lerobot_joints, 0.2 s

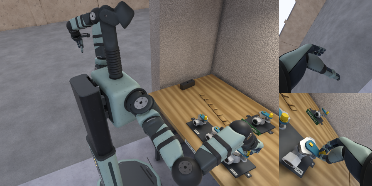R joints 114 106 82 110 68 10 -81, 382 -521 115, 3 -2 -100, 99 -17 3, 6, tips 12 29 104, 20 47 105, 5 48 104, -8 36 47. L joints 167 10 -115 111 -43 -23 -7, 72 630 318, 0 2 -100, -31 -95 -2, 81, tips 13 10 103, 18 -89 104, 3 -89 105, -11 -90 102. Torso joints 717. Base. Camera -238 -703 810, 41 70 -58, 84 -54 -7
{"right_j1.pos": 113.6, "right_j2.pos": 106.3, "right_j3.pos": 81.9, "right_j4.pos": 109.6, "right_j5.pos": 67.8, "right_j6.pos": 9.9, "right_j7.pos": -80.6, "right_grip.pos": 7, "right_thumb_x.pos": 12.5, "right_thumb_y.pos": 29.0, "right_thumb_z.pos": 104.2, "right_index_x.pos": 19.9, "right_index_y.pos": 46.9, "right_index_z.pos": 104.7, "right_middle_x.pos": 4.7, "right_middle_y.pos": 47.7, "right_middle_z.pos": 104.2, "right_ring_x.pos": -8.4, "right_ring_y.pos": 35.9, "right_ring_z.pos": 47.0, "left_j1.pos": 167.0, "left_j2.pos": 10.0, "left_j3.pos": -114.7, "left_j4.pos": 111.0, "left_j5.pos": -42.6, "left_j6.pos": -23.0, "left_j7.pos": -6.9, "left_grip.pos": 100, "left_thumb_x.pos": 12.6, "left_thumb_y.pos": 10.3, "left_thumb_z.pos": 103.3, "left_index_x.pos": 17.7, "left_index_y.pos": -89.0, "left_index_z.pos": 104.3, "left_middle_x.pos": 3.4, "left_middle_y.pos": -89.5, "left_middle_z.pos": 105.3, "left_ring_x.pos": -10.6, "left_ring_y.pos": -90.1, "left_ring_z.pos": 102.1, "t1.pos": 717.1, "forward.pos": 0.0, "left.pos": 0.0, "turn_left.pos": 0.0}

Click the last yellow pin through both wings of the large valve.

{"right_j1.pos": 113.1, "right_j2.pos": 106.3, "right_j3.pos": 80.4, "right_j4.pos": 109.1, "right_j5.pos": 66.1, "right_j6.pos": 10.1, "right_j7.pos": -81.3, "right_grip.pos": 0, "right_thumb_x.pos": 13.4, "right_thumb_y.pos": 42.9, "right_thumb_z.pos": 99.5, "right_index_x.pos": 18.9, "right_index_y.pos": 41.9, "right_index_z.pos": 102.8, "right_middle_x.pos": 4.7, "right_middle_y.pos": 43.7, "right_middle_z.pos": 103.1, "right_ring_x.pos": -8.4, "right_ring_y.pos": 35.9, "right_ring_z.pos": 46.9, "left_j1.pos": 166.8, "left_j2.pos": 9.7, "left_j3.pos": -114.7, "left_j4.pos": 111.1, "left_j5.pos": -42.6, "left_j6.pos": -23.0, "left_j7.pos": -6.7, "left_grip.pos": 100, "left_thumb_x.pos": 12.6, "left_thumb_y.pos": 10.3, "left_thumb_z.pos": 103.3, "left_index_x.pos": 17.8, "left_index_y.pos": -89.0, "left_index_z.pos": 104.3, "left_middle_x.pos": 3.4, "left_middle_y.pos": -89.5, "left_middle_z.pos": 105.3, "left_ring_x.pos": -10.6, "left_ring_y.pos": -90.1, "left_ring_z.pos": 102.1, "t1.pos": 716.7, "forward.pos": 0.0, "left.pos": 0.0, "turn_left.pos": 0.0}
